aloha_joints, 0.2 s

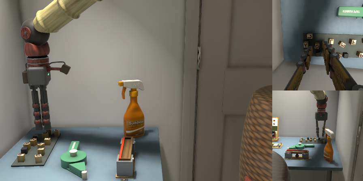R joints 34 47 44 29 0 61 -30, 666 -429 67, -1 0 -100, 7 100 0, 29. Torso joints 127. Base. Camera 542 492 381, -18 -95 -24, -98 19 -1
[0.593, 0.816, 0.768, 0.508, -0.002, 1.057, -0.527, 0.22, 0.127, 0.000, 0.000, 0.000]

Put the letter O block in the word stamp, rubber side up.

[0.594, 0.845, 0.766, 0.500, -0.001, 1.038, -0.519, 0.22, 0.127, 0.000, 0.000, 0.000]
